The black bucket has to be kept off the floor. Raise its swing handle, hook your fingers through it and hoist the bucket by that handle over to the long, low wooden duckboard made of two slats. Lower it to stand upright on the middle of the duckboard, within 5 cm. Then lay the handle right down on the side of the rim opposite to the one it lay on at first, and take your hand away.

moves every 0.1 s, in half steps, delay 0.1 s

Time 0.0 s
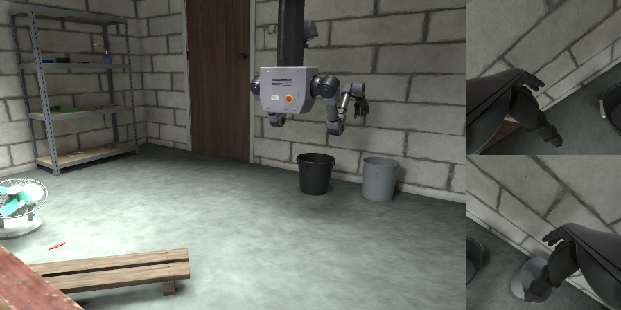C515 R716581799500600500558500581096t515488623i526605624m505606625r484606622l460602603e661591745 L610576874500600500442500419096t515512623i526395624m505394625r484394622l460398603e579589807

hold
R500496500 L500496500
R500486500e500486500 L500486500e500486500
R500474500e499472498 L500474500e499472498
R500462500e499460498 L500462500e499462498
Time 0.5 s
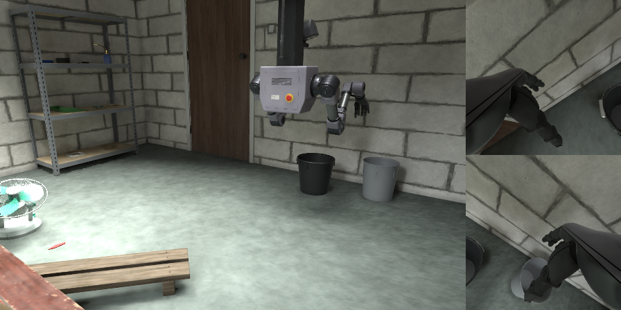C515 R716579798500600500558500581096t515488623i526605624m505606625r484606622l460602603e661590745 L610573873500600500442500419096t515512623i526395624m505394625r484394622l460398603e579588807

R500452500e502456504 L500454500e501456502
R500444500e505450506 L500446500e505450506
R501452502e502454504 L501452502e502454504
R501454502e501454502 L501452502e501454502
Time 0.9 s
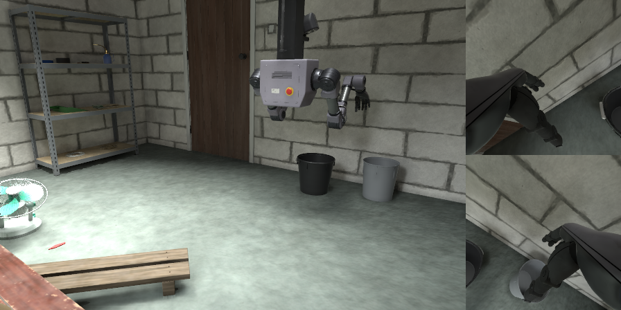C515 R716568798500600500558500581096t515488623i526605624m505606625r484606622l460602603e662581745 L610563873500600500442500419096t515512623i526395624m505394625r484394622l460398603e579578808

R500458500e500456500 L500456500e500456500
R499458498e500458500 L499458498e500458500
R499460498e500460500 L499460498e500460500
R500462500e499462498 L500462500e499462498
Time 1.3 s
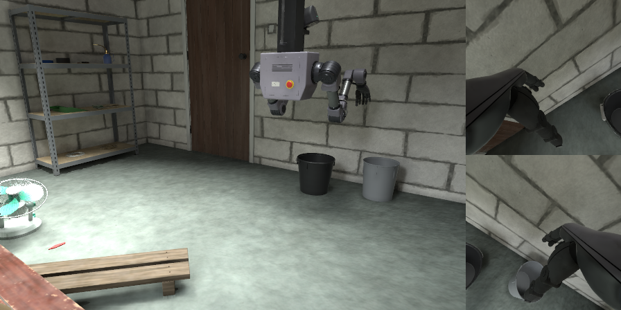C515 R716559799500600500558500581096t515488623i526605624m505606625r484606622l460602603e662571745 L610554873500600500442500419096t515512623i526395624m505394625r484394622l460398603e579569808

R500460500e499458498 L500460500e500458500
R500460500e500458500 L500460500e500458500
R500456500e500456500 L500456500e500456500
R500458500e500458500 L500458500e500458500
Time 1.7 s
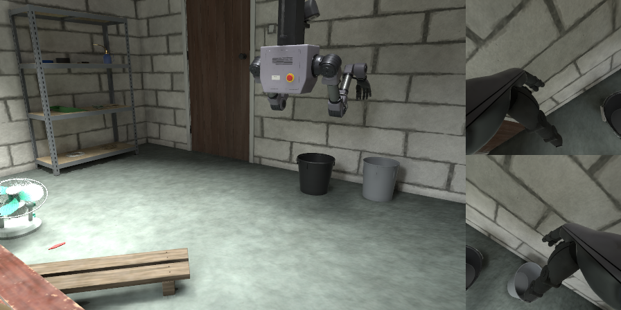C515 R716550798500600500558500581096t515488623i526605624m505606625r484606622l460602603e662563745 L610545873500600500442500419096t515512623i526395624m505394625r484394622l460398603e579560808

R500460500e499460498 L500460500e499460498
R500472500e495466494 L500472500e495466494
R500486500e495478494 L500484500e496480495
L500498500
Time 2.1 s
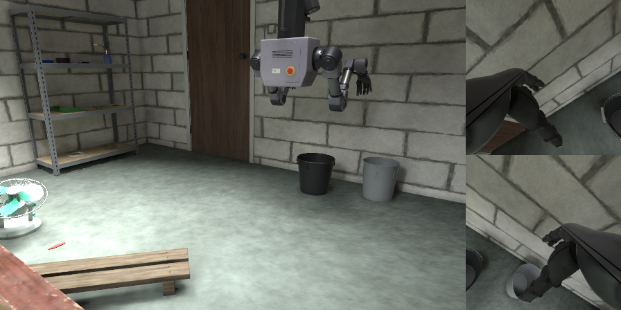C515 R716543799500600500558500581096t515488623i526605624m505606625r484606622l460602603e661554745 L610537874500600500442500419096t515512623i526395624m505394625r484394622l460398603e579551808

hold
hold
hold
L500500500
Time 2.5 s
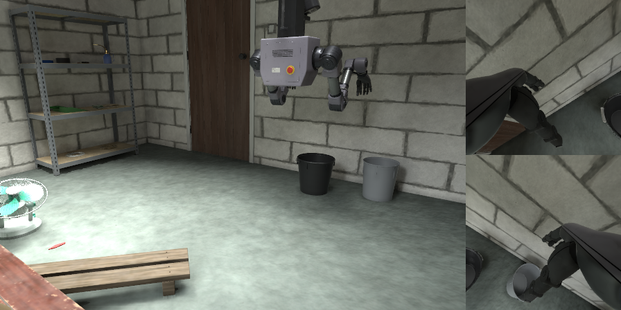C515 R716543799500600500558500581096t515488623i526605624m505606625r484606622l460602603e661553744 L610538874500600500442500419096t515512623i526395624m505394625r484394622l460398603e579551807

L496510500497496499500t500497501i500503501m500504500r500504500l501503501
L492524502496492500500t500493501i499507501m500507500r501507500l501505503
L484546503491488500500t500490501i499510501m500510500r501510500l502507503
L476566505486482498500t500489500i499510500m500511500r501510500l501506503
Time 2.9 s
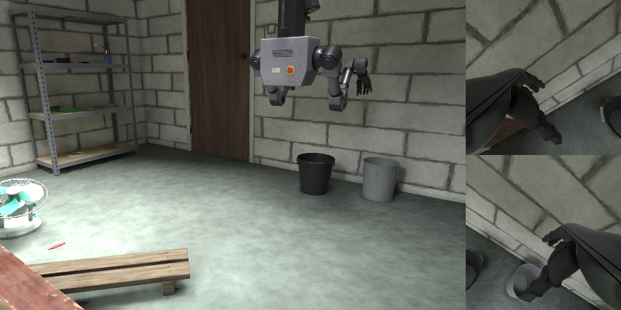C515 R716543799500600500558500581096t515488623i526605624m505606625r484606622l460602603e661553744 L609541874500600498445498416092t515507624i525400626m505399625r484399622l461402605e577552807

L467584504483474497500t500490500i499510500m500511500r501511500l501505502
L460594503483470497500t500495501i500502500m500502500r501506500l501505502
L455598499483470497500t500483500i499509500m500505500r500504500l501505502
L454596495484470499500t500498500i500501500m500502500
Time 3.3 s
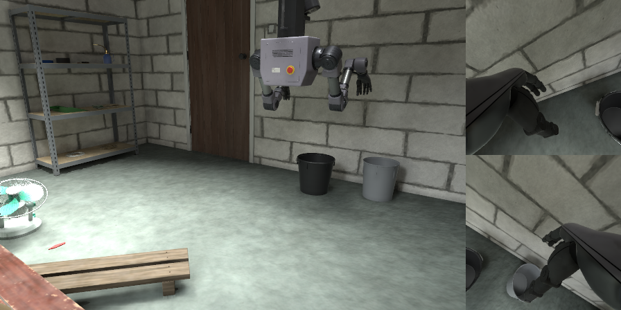C515 R716543799500600500558500581096t515488623i526605624m505606625r484606622l460602603e661553744 L602560874504599485462488408072t515496625i524409626m505409625r485410622l463409608e566559803

L450594492484470499500t500496500i500502500
L447594489482468499500t500506500
L443590487485470500500
L440590486485468500500
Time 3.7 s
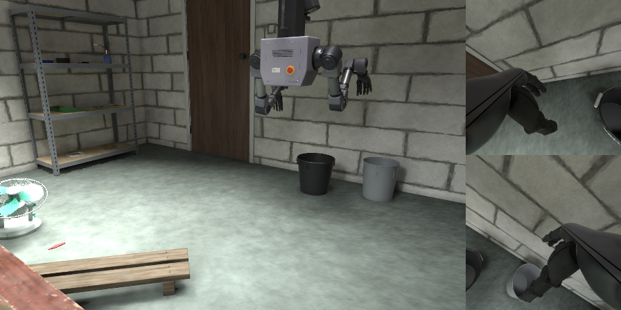C515 R716543799500600500558500581096t515488623i526605624m505606625r484606622l460602603e661553744 L591580872510596474483476404065t515492625i524412626m505411625r485411622l463411609e552565797

L439586482487468500500
L434584477487468501500
L433580474487468501500
L430578473487468501500
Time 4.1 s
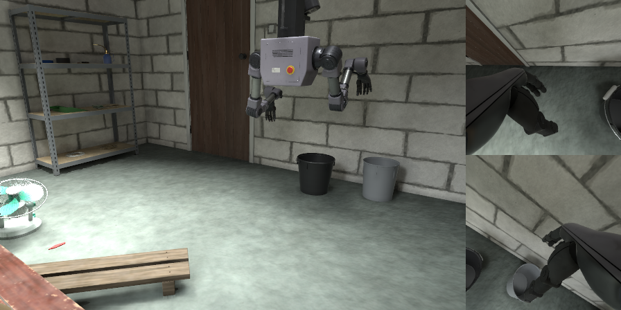C515 R716543799500600500558500581096t515488623i526605624m505606625r484606622l460602603e661553744 L578598867516593468506466406067t515494625i524412626m505411625r485411622l463411609e537569791

L427576472488468503500
L425572471489468505500
L423566467491468504500
L422562465491468504500
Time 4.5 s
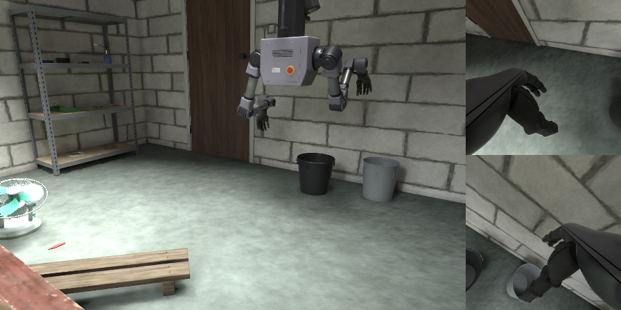C515 R716543799500600500558500581096t515488623i526605624m505606625r484606622l460602603e661553744 L563614861522591464528459413067t515494625i524412626m505411625r485411622l463411609e522569784

L417562464491468504500
L419556463494468505500
L424546465494472505500
L435538469494476505500
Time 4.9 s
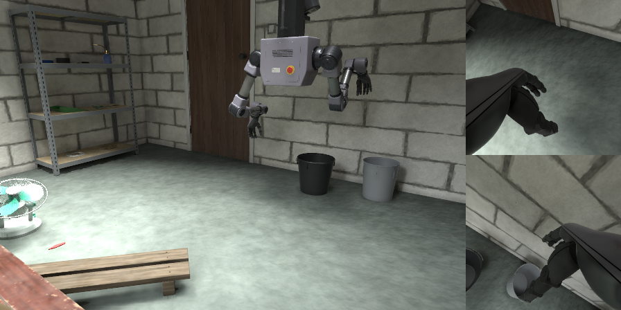C515 R716543799500600500558500581096t515488623i526605624m505606625r484606622l460602603e661553744 L546627853528589465549455425067t515494625i524412626m505411625r485411622l463411609e508566778

L452526478495482504500
L470516487499488503500
L487506495
L497502499
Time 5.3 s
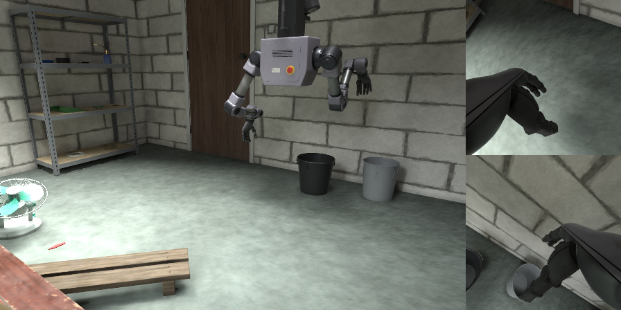C515 R716543798500600500558500581096t515488623i526605624m505606625r484606622l460602603e661553744 L537632849530589466559455433067t515494625i524412626m505411625r485411622l463411609e500562775

L502500499498500501500
hold
L500500500500500500500
L500500500
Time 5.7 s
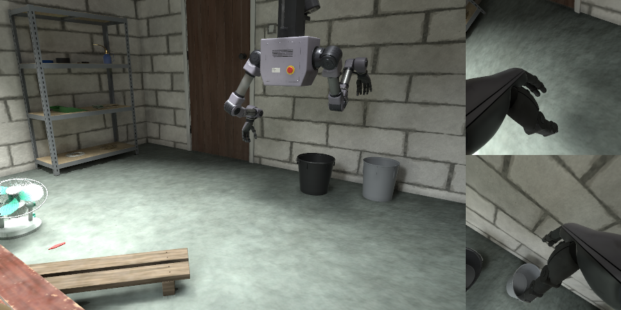C515 R716543799500600500558500581096t515488623i526605624m505606625r484606622l460602603e661553744 L537632848530589466559455433067t515494625i524412626m505411625r485411622l463411609e500562775

B500500499
B504498492
B510494480
B518489465
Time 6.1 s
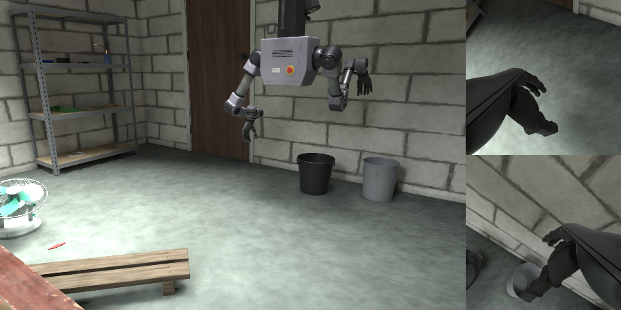C515 R717543797500600500560500580096t515488623i526605624m505606625r484606622l460602603e662553744 L539632849529589465558455432067t515494625i524412626m505411625r485411622l463411609e501562776

B524485451
B529481440
B533478432
B535477428
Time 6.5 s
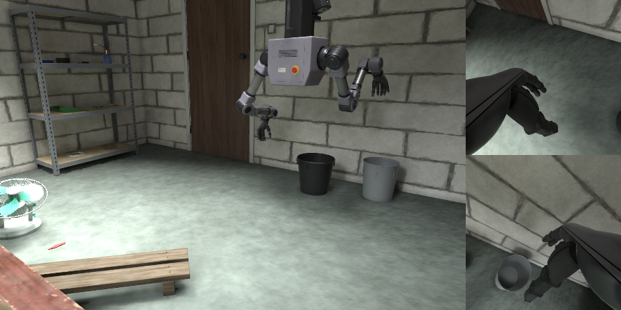C515 R740543780500600500571500570096t515488623i526605624m505606625r484606622l460602603e675553737 L572632859524589461547455424067t515494625i524412626m505411625r485411622l463411609e520562790

B535476427
B534477429
B532479434
B528482441
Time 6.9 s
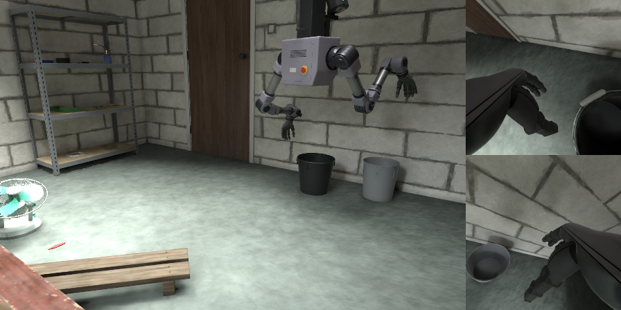C515 R769543746500600500586500551096t515488623i526605624m505606625r484606622l460602603e697553718 L625632863514589457527455415067t515494625i524412626m505411625r485411622l463411609e561562810

B523485451
B517489464
B510494479
hold
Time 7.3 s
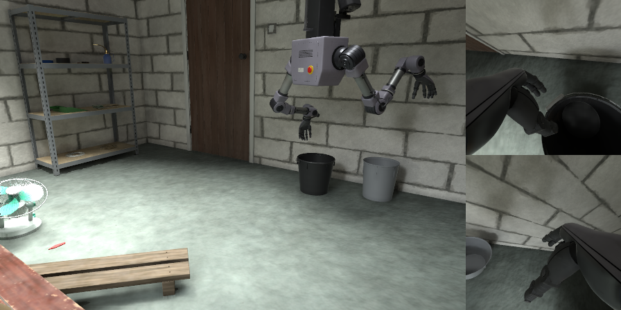C515 R779542729500600500591500542096t515488623i526605624m505606625r484606622l460602603e704553709 L648632860509589456518455413067t515494625i524412626m505411625r485411622l463411609e578562814

hold
hold
hold
hold
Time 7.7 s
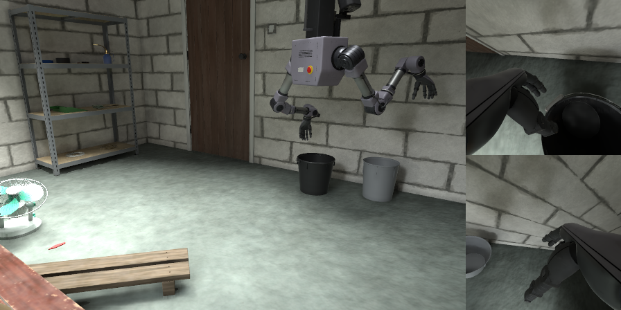C515 R778543728500600500591500541096t515488623i526605624m505606625r484606622l460602603e704553708 L647632861509589456518455413067t515494625i524412626m505411625r485411622l463411609e580562815

hold
hold
hold
hold
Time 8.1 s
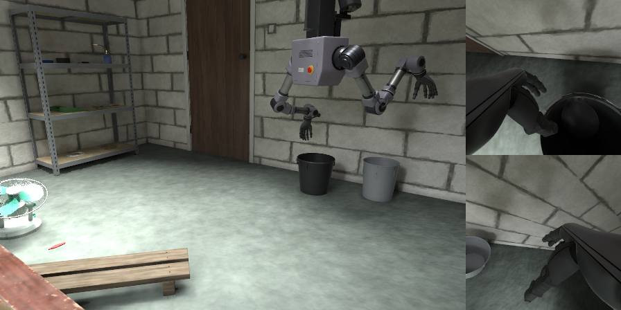C515 R779543728500600500591500541096t515488623i526605624m505606625r484606622l460602603e704553708 L648632861509589456518455413067t515494625i524412626m505411625r485411622l463411609e580562815

hold
L500516500
L496534502498498499500
L492564501496496499500
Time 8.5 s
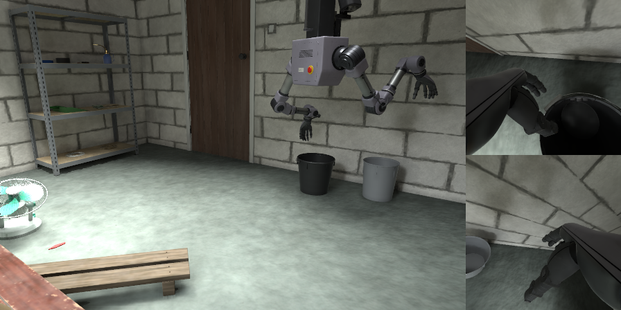C515 R779543728500600500591500541096t515488623i526605624m505606625r484606622l460602603e704553708 L648634861509589455518454413067t515494625i524412626m505411625r485411622l463411609e580563814

L489586502496494499500
L491600499494496498500
L496600499492498497500
L497590500491498499500
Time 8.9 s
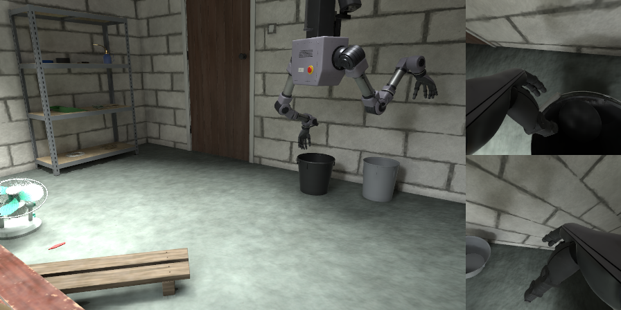C515 R779543728500600500591500541096t515488623i526605624m505606625r484606622l460602603e704553709 L646655861512586450519449416067t515494625i524412626m505411625r485411622l463411609e590567811

L500580500491498499500
L503566495490500497500
L508548486488500496500
L508520479485500497500
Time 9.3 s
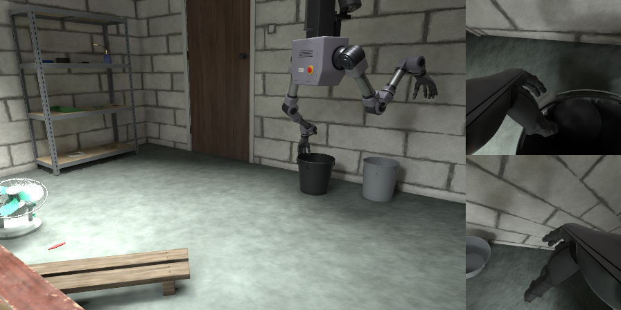C515 R779543728500600500591500541096t515488623i526605624m505606625r484606622l460602603e704553709 L647668859513582444519442421067t515494625i524412626m505411625r485411622l463411609e601568812

L509494477487500498500
L505474486491500499500
L501464496
L499458502500500500500
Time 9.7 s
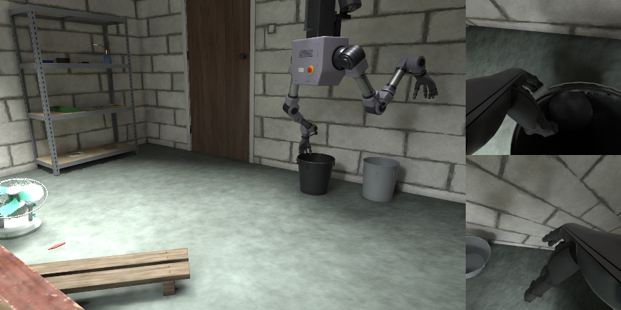C515 R779543728500600500591500541096t515488623i526605624m505606625r484606622l460602603e704553708 L649666855515576437518436426067t515494625i524412626m505411625r485411622l463411609e602568813

L499454502
L499454502
L500454500498500499500i500500499
L503454495496500499500
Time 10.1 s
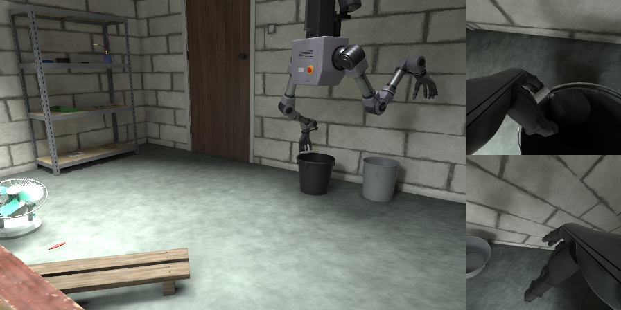C515 R779543728500600500591500541096t515488623i526605624m505606625r484606622l460602603e704553708 L648656856515577438518436425067t515494625i524412626m505411625r485411622l463411609e594567813

L505454486494500498500
L510452475494494498500
L513448465492488497500
L517448456495488497500
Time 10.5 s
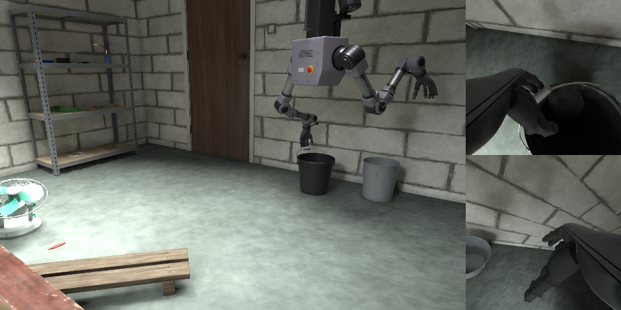C515 R779543728500600500591500541096t515488623i526605624m505606625r484606622l460602603e704553708 L650645851519574436520433429068t515494625i524411625m505411625r485411622l463411609e585565814

L521448449499488494500i500501501
L526458440503490492500
L526468435507492490500
L528482436508494489500l500501500
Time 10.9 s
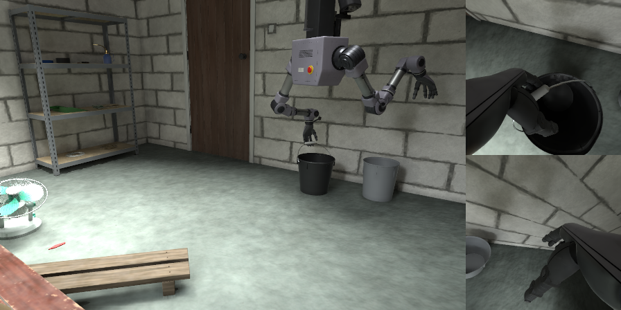C515 R779543728500600500591500541096t515488623i526605624m505606625r484606622l460602603e704553708 L655636841526574439523433429067t515494625i524412626m505411625r485411622l463411609e580565809

L527492441508496489500
L526504450505498489500
L523514460504498491500
L516514474505500493500l500502501
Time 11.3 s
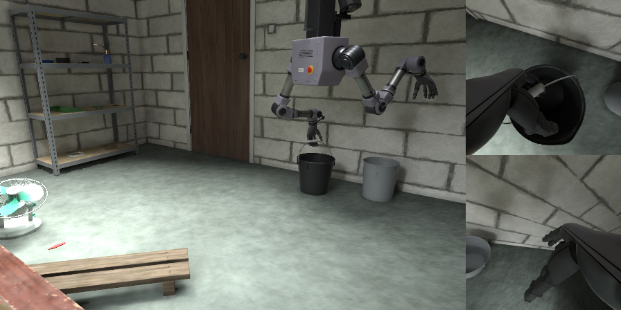C515 R779543728500600500591500541096t515488623i526605624m505606625r484606622l460602603e704553708 L661635829534575443519436426067t515494625i524412626m505411625r485411622l463412609e580568795

L512510484503500495500l500501500
Ll500499500
Ll500499500
hold
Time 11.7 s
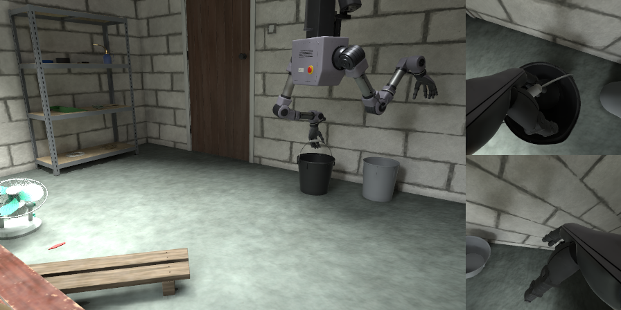C515 R779543728500600500591500541096t515488623i526605624m505606625r484606622l460602603e704553708 L663637826536575445518437425067t515494625i524412626m505411625r485411622l464413610e582569788

hold
Li500499500
Lt516492501i501491498m500497501r500499500
Lt543470494i502477495m500485501r499490500l499497499
Lt554445478i504460484m500460495r497471495l497487494
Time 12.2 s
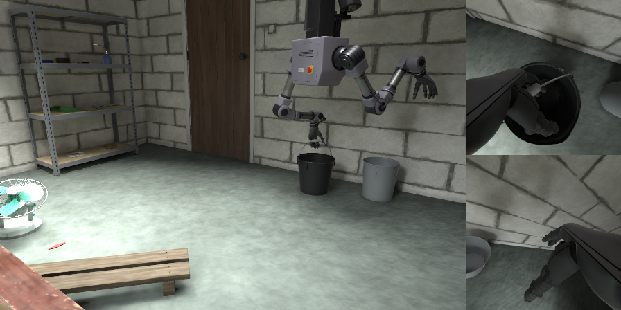C515 R779543728500600500591500541096t515488623i526605624m505606625r484606622l460602603e704553708 L663637826536575445518437425067t519493625i524410625m505411626r485411622l463412609e582569789

Lt537428460i504461480m500450485r496461488l495475485
Lt502431455i503472480m500460481r496458478l494472479
Lt484455470i502485486m500480487r497473481l495480483
Li501496496m500489490r499490492
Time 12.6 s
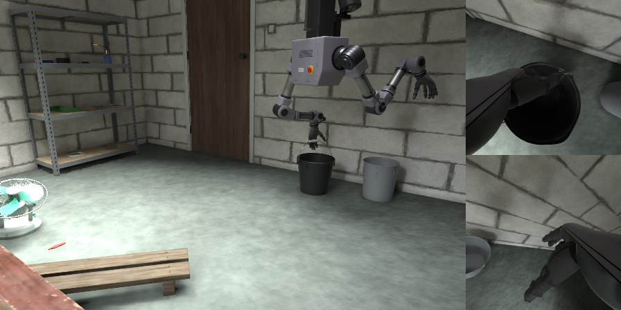C515 R779543728500600500591500541096t515488623i526605624m505606625r484606622l460602603e704553708 L663637827536575445518437425035t571409581i530363603m505356611r481364606l458387595e582569789

Li499508506m500498498r500501501l499495495
Lt499500501i497530514m500517509r501512509l500499499
Lt504504503i495547508m500545514r503533513l503514507
Lt506505503i496544499m500553504r505550506l508536509
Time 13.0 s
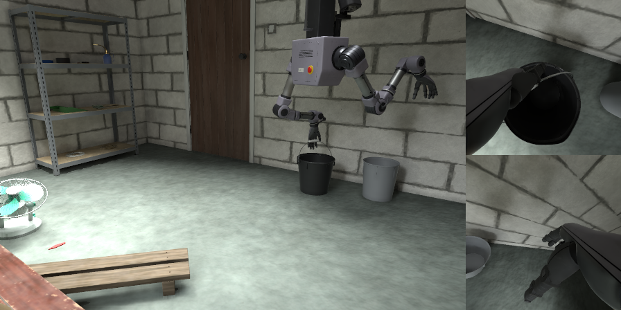C515 R779543728500600500591500541096t515488623i526605624m505606625r484606622l460602603e704553708 L663637827536575445518437425019t558398575i529372609m505356610r481363605l456381589e582569789

Lt505505503i497529492m500542494r504546496l509544500
Li499513494m500522493r502527493l506531495
Lm500509496
Lr500504498l501505497
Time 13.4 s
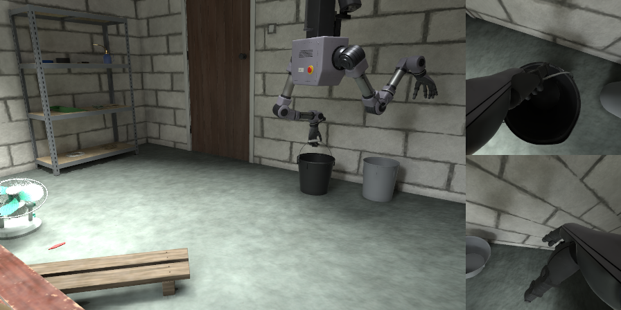C515 R779543728500600500591500541096t515488623i526605624m505606625r484606622l460602603e704553708 L663637827536575445518437425000t564404579i524418606m505413612r486418608l466426595e582569789

L501502498i500505498m500507497r501507496l501507495
L504502488i499513493m500515492r501515491l502512491
L510500475i499512493m500514492
L515500464i499511492m500513491r501512491l502509492
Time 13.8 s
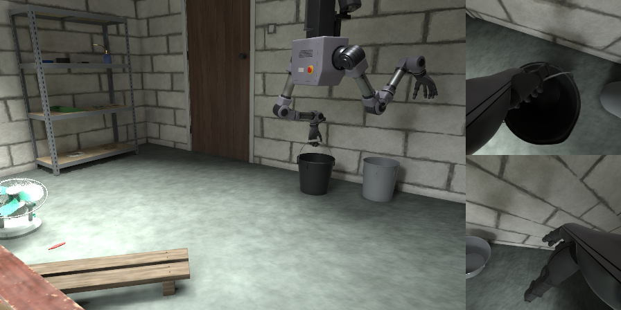C515 R779543728500600500591500541096t515488623i526605624m505606625r484606622l460602603e704553708 L663637826536576445518437425000t565404579i524425603m505423608r487428603l468436588e582570787

L518500461i499510491m500511490r501510490l502508492
L512496472i500502498m500502498r500502498l500501499
L506490485t499500500i500502498m500502498r500502498l500501499
L501476496t497499500i500502498m500502498r500502498l500501498
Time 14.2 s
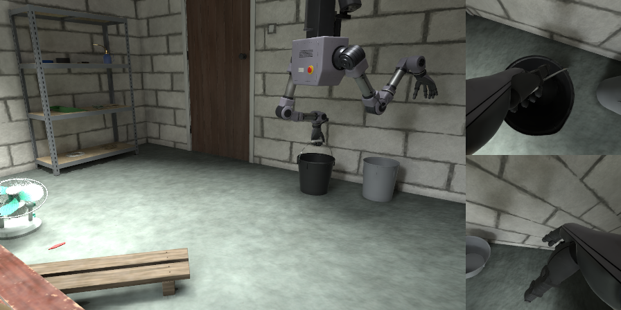C515 R779543728500600500591500541096t515488623i526605624m505606625r484606622l460602603e704553708 L666637818536575445518437425000t565404579i523438592m505437597r488441592l470446580e586571779

L500464500t495498500i500503497m500503497r500503497l500502498
L500452503t494497499i500503497m500503497r500503497l500502498
L500442503t494497499i500502497m500503497r500502497
L500432503
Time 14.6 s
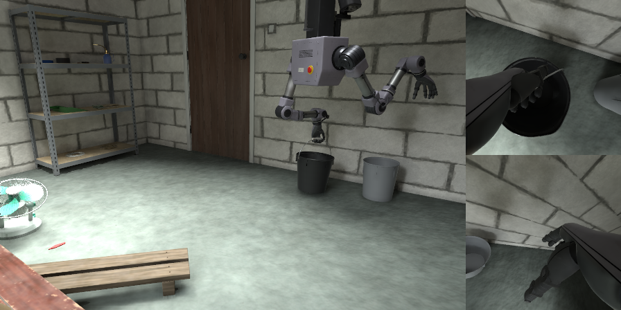C515 R779543728500600500591500541096t515488623i526605624m505606625r484606622l460602603e704553708 L666630818536575445518437425000t560403579i523440591m505439595r488443590l470446580e585571779

L500428503t497499499
L499430502i500501499m500501499r500501499
L500432500t498499500
L500434500
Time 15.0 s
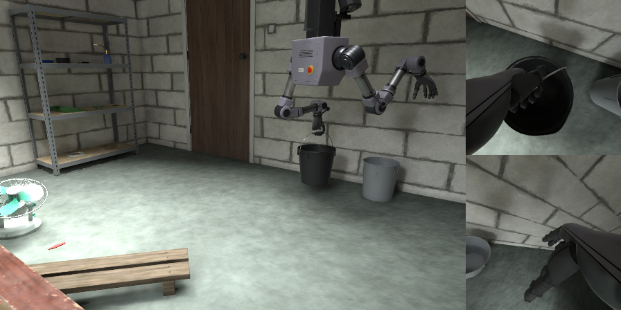C515 R779543728500600500591500541096t515488623i526605624m505606625r484606622l460602603e704553708 L666616818536575445518437425000t555400578i523442588m505442592r488445588l470446579e583570780

L502438501
L500446503t501500500
L500458503t502501500
L502472501t503501500
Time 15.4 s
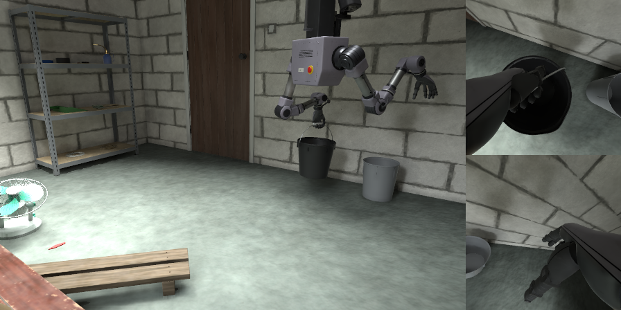C515 R779543728500600500591500541096t515488623i526605624m505606625r484606622l460602603e704553708 L666603818536575445518437425000t554400578i522442588m505442592r488445587l470446579e584570783

L500482500t503502500
Lt503501501
Lt503501501
hold
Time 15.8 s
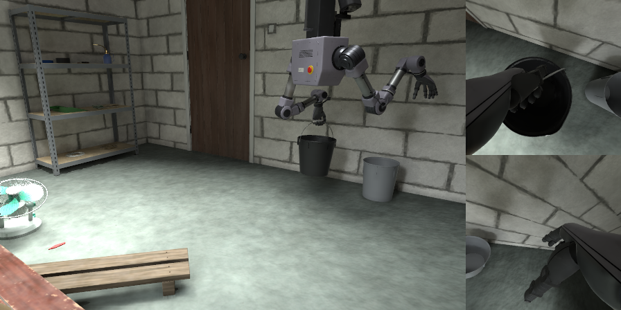C515 R779543728500600500591500541096t515488623i526605624m505606625r484606622l460602603e704553708 L666599818536575445518436425000t558401578i522442588m505442592r488445587l470447579e585571785

Lt502501500
hold
B498500502
Lt501501500 B493501506
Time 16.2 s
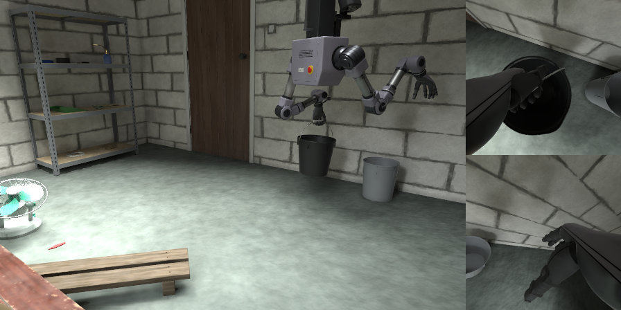C515 R779543728500600500591500541096t515488623i526605624m505606625r484606622l460602603e704553708 L666599818536575445517436425000t561402579i522442588m505442592r488445587l470446579e585571785

B488502511
B483503516
B479503521
B474503525
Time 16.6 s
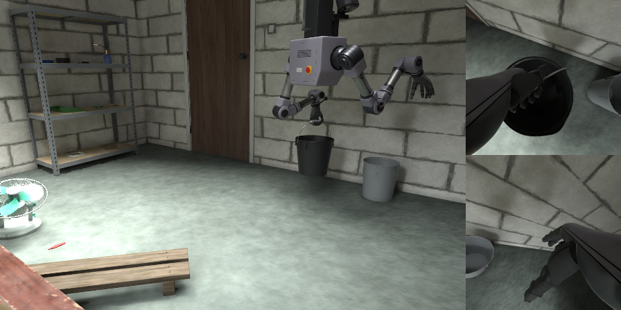C515 R775543731500600500590500544096t515488623i526605624m505606625r484606622l460602603e701553710 L660599818538575446519436425000t562403579i522442588m505442592r488445587l470447579e579571782

B469504529
B464505533
B461505537
B457505542
